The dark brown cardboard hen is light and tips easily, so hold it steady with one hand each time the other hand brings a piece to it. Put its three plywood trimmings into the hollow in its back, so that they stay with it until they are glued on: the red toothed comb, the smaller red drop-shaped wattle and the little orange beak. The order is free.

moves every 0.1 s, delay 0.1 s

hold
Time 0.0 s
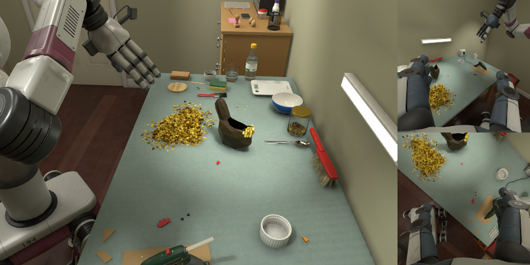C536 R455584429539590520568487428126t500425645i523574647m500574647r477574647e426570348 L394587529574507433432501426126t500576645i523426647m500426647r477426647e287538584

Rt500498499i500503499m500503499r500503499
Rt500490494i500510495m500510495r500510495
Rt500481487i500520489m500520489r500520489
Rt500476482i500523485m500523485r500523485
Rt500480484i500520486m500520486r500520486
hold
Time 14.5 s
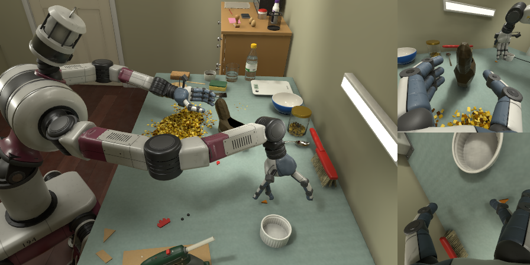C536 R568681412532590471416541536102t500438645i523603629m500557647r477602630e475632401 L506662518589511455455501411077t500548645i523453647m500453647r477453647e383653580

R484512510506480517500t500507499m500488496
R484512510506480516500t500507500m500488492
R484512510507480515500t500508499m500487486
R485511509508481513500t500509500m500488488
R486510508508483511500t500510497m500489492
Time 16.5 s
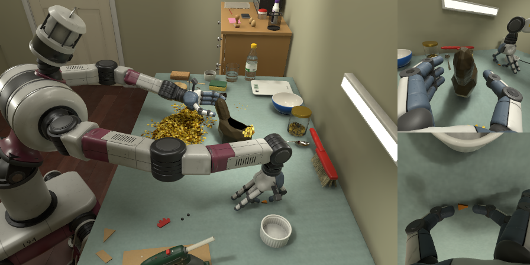C536 R554700421498600500401498484031t500474629i523603629m500523631r477602630e477638405 L518663512589511456455500410077t500548645i523453647m500453647r477453647e393650567

hold
Rm500501500
R500502500t500500501
L501500500
Rm500501501
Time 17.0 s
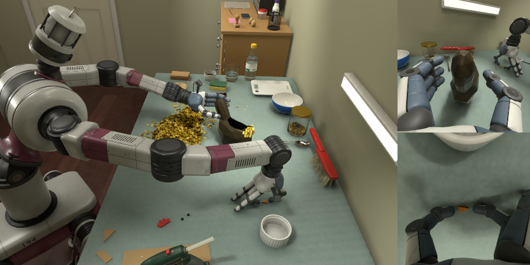C536 R554701421499600500401499484031t500475628i523603629m500523630r477602630e477638405 L521663510589511457456500410077t500548645i523453647m500453647r477453647e395649563

Rt500504501m500496501 Lt500492500i500508500m500508500r500508500
Lt500489500i500511500m500511500r500511500
Rm500495500 Li500511500m500511500r500511500
Rt500503500m500495500 Lt500489500i500512500m500512500r500512500
Rt500503500m500495500 Lt500489500i500512500m500512500r500512500
Rm500495500 Lt500488500i500512500m500512500r500512500
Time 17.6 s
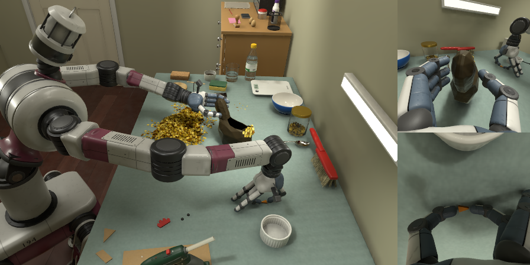C536 R554701421499600500401499484022t500479628i523603629m500518630r477602630e477638405 L521663510589511457456501410052t500537645i523467647m500467647r477467647e395648563

Rt500503500m500495500 Lt500498499i500501499m500501499r500501499
Rt500503501m500495501 Lt500495498i500503499m500503499r500502499
Rt500503501 Lt500492498i500503499m500504499r500503499
Rt500500499i500499501m500498499 Lt500493498
Rt500501498i500496503m500496497r500498502
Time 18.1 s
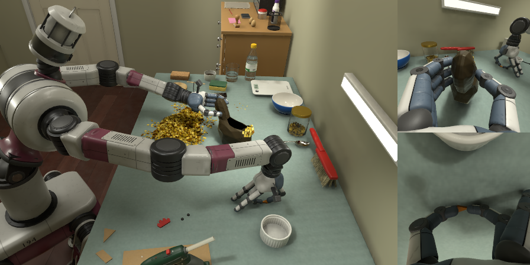C536 R554701421499600500401499484014t500481629i523602629m500513631r477602630e477638405 L521663510589511457456501410041t500531645i523473646m500472647r477473646e395648563

Ri500494505r500495504 Lt500494499
R500500500t500503499i500494505m500495498r500494505
R500496500i500494505r500494505
R500492500i500494505r500494505
R500489500t500504499i500494505m500495498
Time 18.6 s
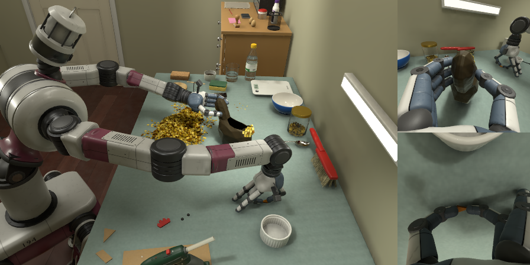C536 R554700421498600500401498484013t500481628i523596635m500512630r477596635e477638405 L521663510589511457456501410040t500530645i523473646m500472647r477473646e395648563

R500486500i500495504m500494498r500496503
R500483500
R500485500r500497502
hold
hold
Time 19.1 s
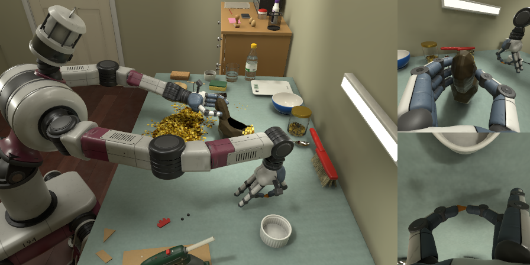C536 R554693421499600500401499484013t500481628i523590639m500512631r477591639e477635405 L521663510589511457456501410040t500530645i523473646m500472647r477473646e395648563

Rt500505499i500499501m500494497r500498501
Rr500497502
R498495507499498500500
R496486520499494499500t500504498r500496502
R494477532499490498500r500498501
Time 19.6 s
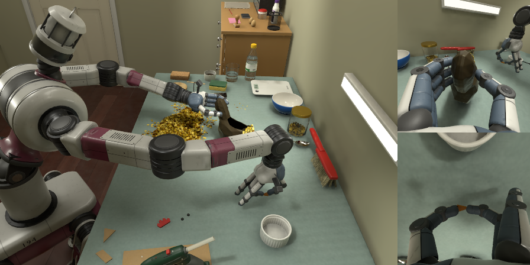C536 R553691423499600499402498482013t500482630i523588641m500512631r477587641e477635405 L521663510589511457456501410040t500530645i523473646m500472647r477473646e395648563

R492472539498487497500
R490470543498486497500r500498501
R490470545497486498500
R491472546497486498500
R491475546497486498500r500498501e504490520
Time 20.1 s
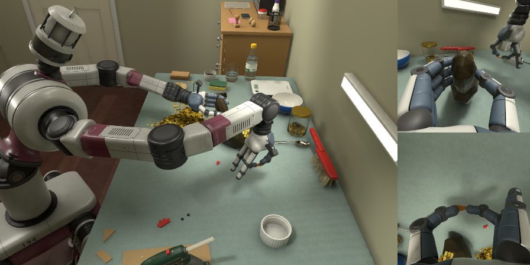C536 R549676445504600495409502459013t500482630i523588641m500512631r477584643e477628408 L521663510589511457456501410040t500530645i523473646m500472647r477473646e395648563

R490477547497486498500e504492522
R489479549497486498500
R490483551497486498500r500498501
R489487551497486498500
R489491552496486498500
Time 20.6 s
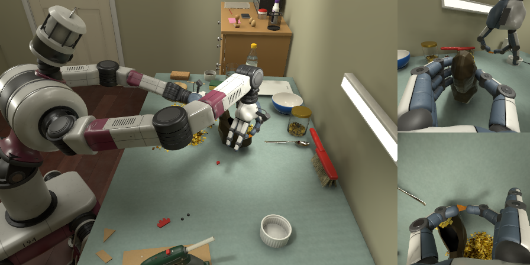C536 R544665471510599491423502436013t500482630i523588641m500512631r477582644e480623421 L521663510589511457456501410040t500530645i523473647m500472647r477473647e395649563

R489494553496487498500
R490502549497488498500
R492514540498489499500
R495523527498493499500
R497525513499497499500
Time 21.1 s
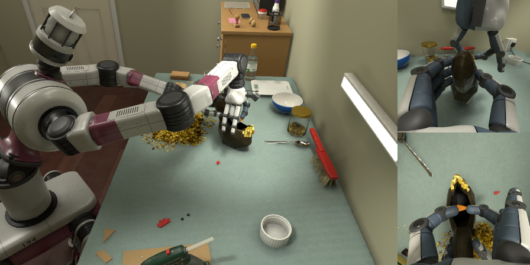C536 R538667495516598488439500421013t500482630i523588641m500512631r477581644e480620439 L521663510589511457456501410040t500530645i523473646m500472647r477473647e395649563

R499519503
R500509500
hold
hold
hold
hold
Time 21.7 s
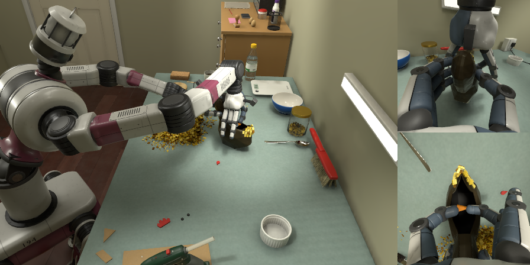C536 R538673497517598487440500420013t500482630i523588641m500512631r477581644e481623441 L521663510589511457456501410040t500530645i523473646m500472647r477473647e395649563

Ri500501500m500496498r500499500
Rt500501499m500498499
Rt500499500m500501500r500501500
Rt500497500m500502500r500501500 Li500503499r500504499
Rt500496500m500504500
Rt500491500i500505497m500511500r500507495
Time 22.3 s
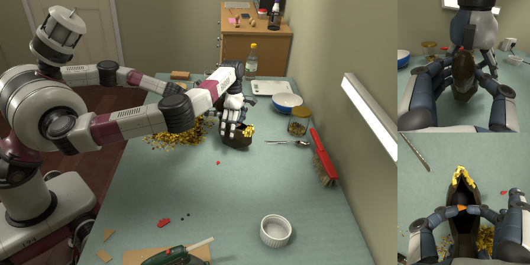C536 R538673497517598487440500420014t500481629i523588640m500513631r477582644e481623441 L521663510589511457456501410040t500530645i523473646m500472647r477473646e395649563

Rt500490501i500509493m500513500r500514491
Rt500493501i500510493m500511500r500516489
Rt500495501i500508493r500513491
Rt500496501i500507495r500509493
hold
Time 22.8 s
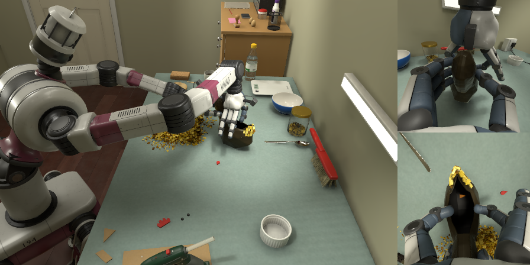C536 R538673497517598487440500420036t500473630i523598633m500526631r477596634e481623441 L521663510590511457457501410040t500531645i523474646m500472647r477473646e395649563

Rt500497500r500503497
R500499499t500498499i500502499
R499489493500499500500t500498499
R496480486500498501500t500500499r500501499
R490481477499495502500t500501500
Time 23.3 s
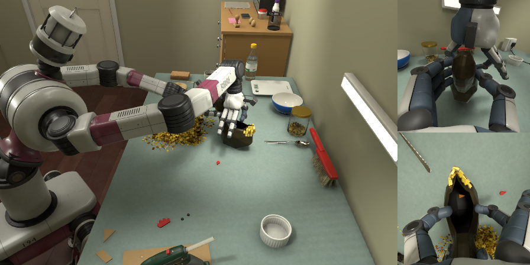C536 R538672496517598487440500420040t500470629i523603629m500527631r477602630e481622439 L521663510589511457456501410040t500531645i523474646m500472647r477473646e395649563

R483490470498491503500i500501499
R477501464498488505500i500502498
R472508460497486506500
R470512459497485506500
R470513459498484506500
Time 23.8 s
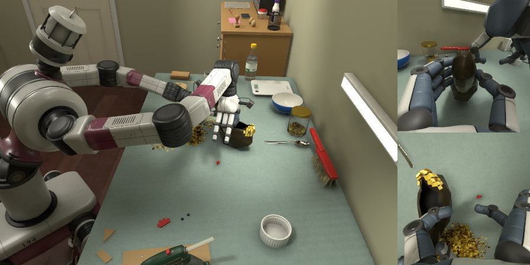C536 R528668480513598487455494411039t500471629i523601631m500527631r477602629e479622420 L521663510589511457456501410040t500531645i523474646m500472647r477473646e395649563

R470512459498484507500
R470512459498484507500
R470512459498484507500
R470512458498484507500
R470512458499485507500
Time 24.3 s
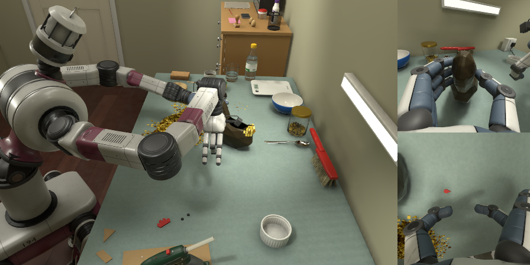C536 R512674458507599487484488402039t500471629i523601631m500527631r477602629e472629395 L521663510589511457456501410040t500531645i523474646m500472647r477473646e395649563

R470513459499485507500
R470512459499484507500
R470512459499484506500
R470512459499484506500e469520468
R470512459500484507500e465515470 Le499498499
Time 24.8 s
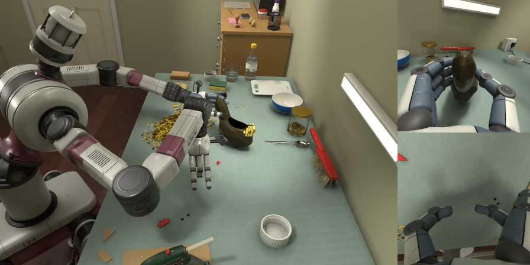C536 R496681436500599487514487402039t500471629i523601631m500527631r477602629e458640376 L521663510589511457456501410040t500531645i523474646m500472647r477473646e395648563

R470512459500484507500e461512472
R471513459500485507500e459508473
R471512460500485506500e456500475
R471511460500485506500e454492476
R476509466500487505500e460486482
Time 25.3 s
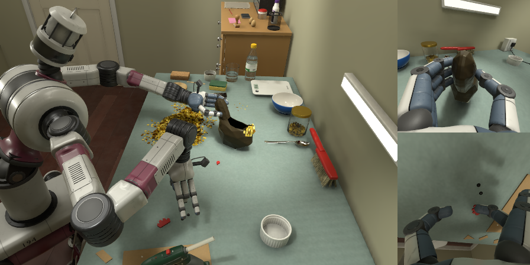C536 R480687414493599486543490410039t500471629i523601631m500527631r477602629e436646360 L521664510589511457456500410040t500531645i523474646m500473647r477473646e395649563

R481507473501490504500e467482488
R486506481500493503500e475482492
R491504487500495502500e482484495
R495502493e491491498
hold
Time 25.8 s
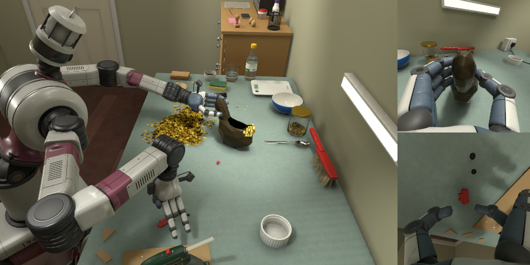C536 R470691401489598485559494419039t500471629i523601631m500527631r477602629e420638353 L521663510589511457456500410040t500531645i523474646m500473647r477473646e395648563

R500500500
hold
R500502500
R500513500
R500524500
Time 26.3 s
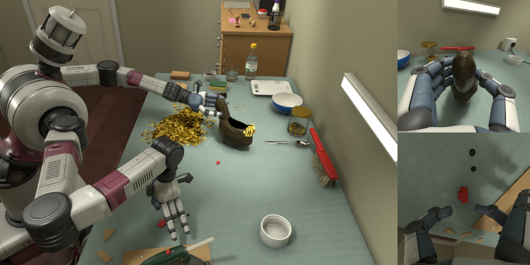C536 R470691400489598485559494420039t500471629i523601631m500527631r477602629e419637353 L521663510589511457456501410040t500531645i523474646m500473647r477473646e395649563

R500524500
R500519500
R500510500
R500503500
Rt500500501
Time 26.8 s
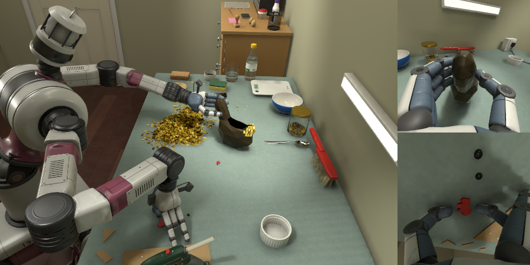C536 R470701400489598485559495420038t500471628i523601631m500527631r477602629e419637353 L521663510589511457456501410040t500531645i523474646m500473647r477473646e395649563

hold
Rt500503501i500502498m500496500
Rt500504501m500495500
Rt500504501m500495500
Rt500504501m500495500
Rm500495500
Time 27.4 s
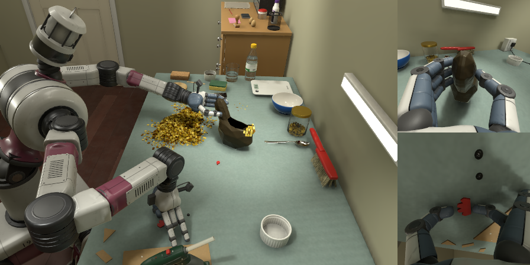C536 R470701400489598486559495420031t500474628i523600631m500522631r477602629e419637353 L521663510589511457456501410040t500531645i523474646m500473647r477473646e395649563

Rm500495500
Rt500503501m500495500
Rt500503501m500495500
Rt500504501m500495500
Rt500504501m500495500
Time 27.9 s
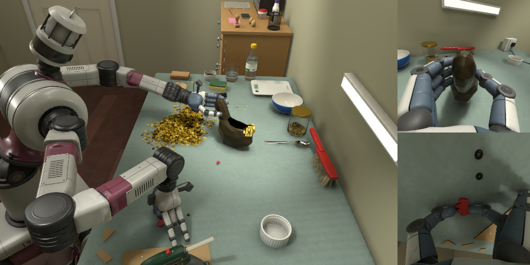C536 R470701400489598486559495420021t500477629i523600631m500515631r477602629e419637353 L521663510589511457456501410040t500531645i523474646m500473647r477473646e395649563

Rt500501500i500502498m500498499
Rt500502499i500500499m500495497r500497502
Rt500503498i500496503m500493496r500494505
R501499500i500494505r500494505
R500495500t500505499i500494505m500493497r500494505
R500490500i500494504r500494505
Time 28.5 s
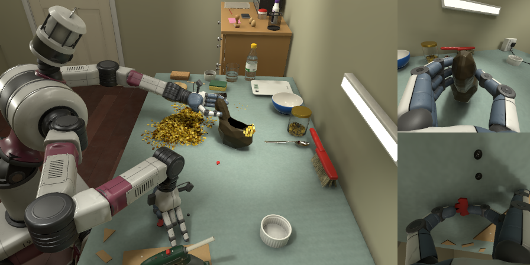C536 R470701400489598485559494420020t500477629i523596635m500514631r477598633e419637353 L521663510589511457456501410040t500531645i523474646m500473647r477473646e395649563

R500487500t500504498m500494497r500493504
R500484500t500503499i500499500m500496498r500493504
R500483500i500499501r500494504
R500489500i500498501r500498501
Ri500499500r500501500
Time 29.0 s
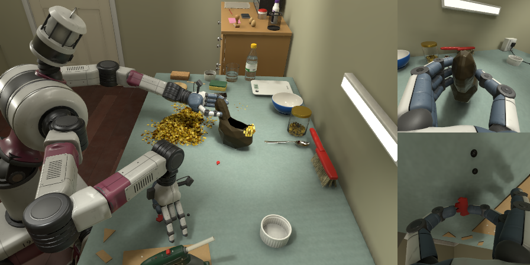C536 R470693400489598485559494420020t500477629i523591638m500514631r477588639e419637353 L521663510589511457456501410040t500531645i523474646m500473647r477473646e395649563

Ri500502498r500502499
Ri500502499
R501500502500501500500
R507497510500504499500
R515493521500507498500
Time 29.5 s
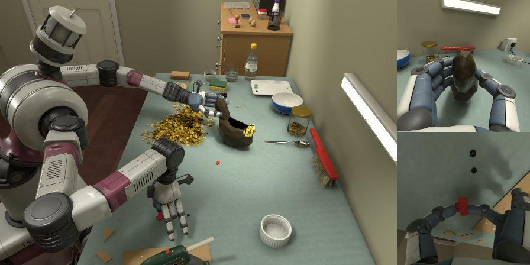C536 R470693400489598485559494419020t500477629i523591638m500514631r477589639e419637353 L521663510589511457456501410040t500531645i523474646m500473647r477473646e395649563

R523490532500509496500i500501499r500501499
R528488539499511495500
R530487543499513494500
R530487544500514494500t500503498i500499500
R531486544501513494500t500504498i500497502m500495498r500498501
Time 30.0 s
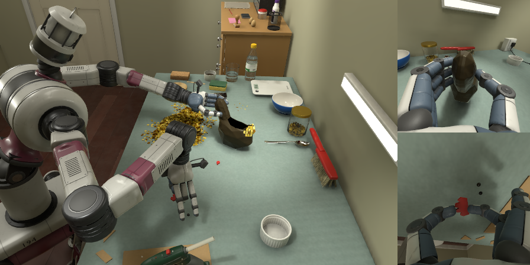C536 R482687417494599486543490410020t500477629i523591638m500514631r477590638e439639361 L521663510589511457456501410040t500531645i523474646m500473647r477473646e395649563

R531486544501513494500i500495503r500496503
R531486544500513494500i500494503m500494498r500495503
R530487544501513494500t500505498i500494503m500493497r500495503
R530487544501513494500i500493503r500493504
R531486544501513493500i500495503r500494503
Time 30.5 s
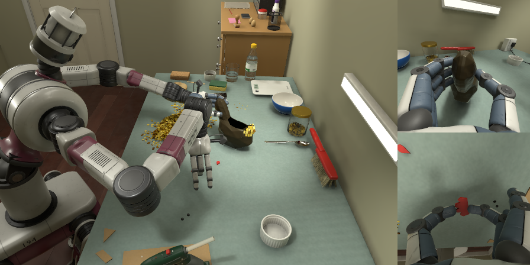C536 R499680441501599488518488402020t500477629i523585641m500514631r477586641e462640380 L521663510589511457456501410040t500531645i523474646m500473647r477473646e395649563

R531486544501513493500i500496503r500494503
R530487544502513494500
R530487544502513494500i500497501e520490542
R531487544502513494500e516482542
R531486543503513494500e512476541
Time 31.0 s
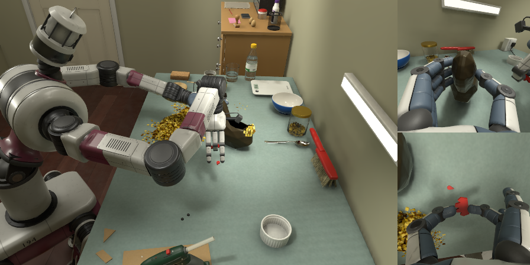C536 R515672465508599489492489401020t500477629i523579645m500514631r477579645e476637403 L521663510589511457456501410040t500531645i523474646m500473647r477473646e395649563

R531486543503513493500e509477542
R532486543503513493500e508480548
R531488543503513494500e506486551
R528499539503512494500e503495545
R523512532502510495500
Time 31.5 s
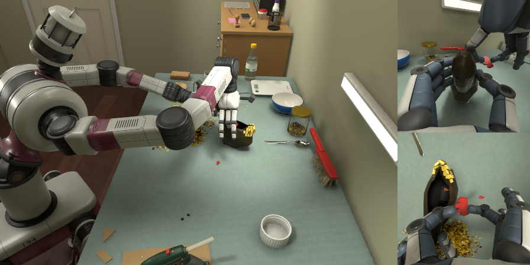C536 R532665488515598490467496406020t500477629i523578645m500514631r477579645e481626429 L521663510589511457456501410040t500531645i523474646m500473647r477473646e395648563

R515521519502506497500
R507523506
R502516499
R500506499t500504498i500502499m500495498r500501499
Rt500503498i500506497m500497498r500505498
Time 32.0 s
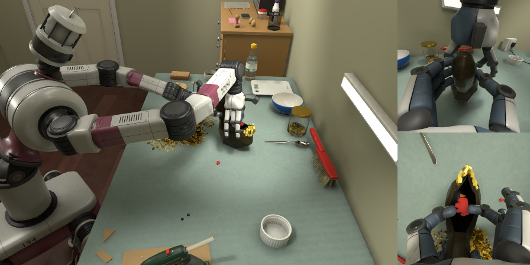C536 R538673498518598491458500409020t500477629i523578645m500514631r477579645e482629439 L521664510589511457456501410040t500531645i523474646m500473647r477473646e395648563

Ri500509496r500508496
Ri500509496r500509496
Ri500507496m500496498r500507496
Rt500501499i500500499m500498499r500501499
Rt500500501i500495502m500499500r500495502
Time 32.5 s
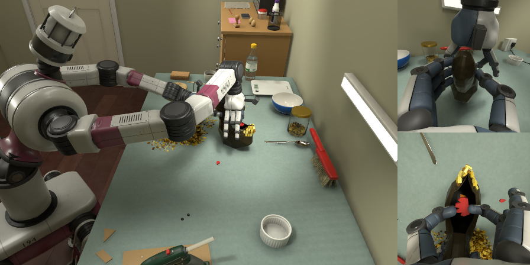C536 R538673498518598491458500409020t500478629i523588640m500515631r477588640e482629438 L521663510589511457456501410040t500531645i523474646m500473647r477473646e395648563

Rt500498500m500501500r500495503
Rt500497500m500503500
Rt500495500i500501500m500507500r500501500
Rt500495500i500509495m500510500r500510494
Rt500498500i500511493m500508499r500513492
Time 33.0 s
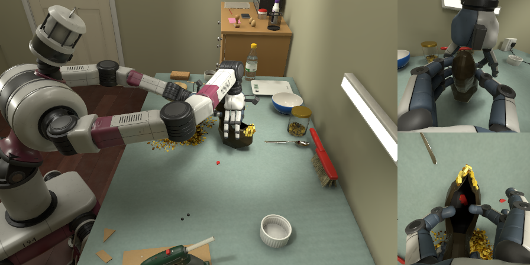C536 R538673497518598491458500409025t500475629i523584642m500518631r477584642e482629438 L521663510589511457456501410040t500531645i523474646m500473647r477473646e395648563

Ri500512492r500512492
Ri500510493r500509493
Ri500507495r500506495
R499495494i500506496r500504496
R498487484500498500500r500504497
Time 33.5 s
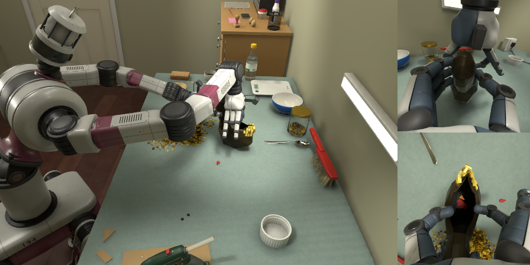C536 R538673497518598491458500409035t500473628i523599632m500525630r477599633e482629438 L521663510589511457456501410040t500531645i523474646m500473647r477473646e395648563

R494482476500492500500r500503497
R487485473499483502500
R483495475498474503500i500502498
R483509479499468503500i500502498
R483519482499465503500
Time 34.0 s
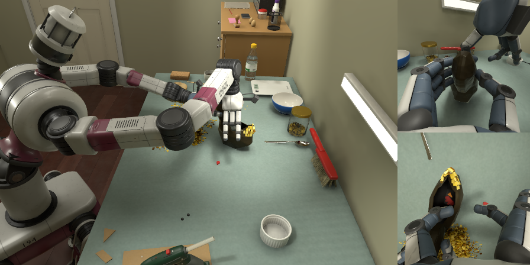C536 R533667486519598495481498402035t500473629i523601631m500525630r477602629e481627424 L521663510589511457456501410040t500531645i523474646m500473647r477473646e395648563

R483524483499464502500
R484525484499464502500
R484526484499464501500
R484527484499464500500
R485527484500464500500
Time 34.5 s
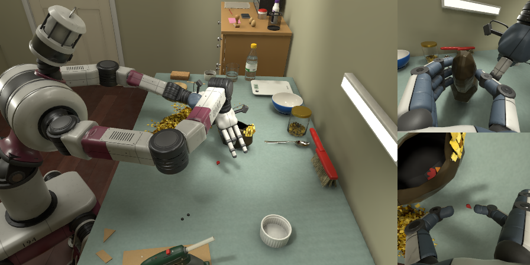C536 R525679477516599504545496411035t500473629i523601631m500525630r477603629e477633406 L521663510589511457456501410040t500531645i523474646m500473647r477473646e395648563

R486525487500467499500
R489520490500474499500
R493513493500483499500
hold
hold
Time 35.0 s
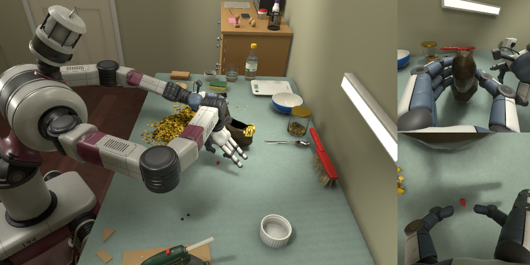C536 R518691471514598511584494446035t500473629i523601631m500525630r477603629e472638395 L521663510589511457456501410040t500531645i523474646m500473647r477473646e395648563

R500500500
hold
R500507500500502500500i500502498m500499500
R499519500500505500500t500503499i500501499m500496498r500497502
R499525500500505500500t500503500i500502498m500497500r500500501
R500522500500503500500t500501500m500498500
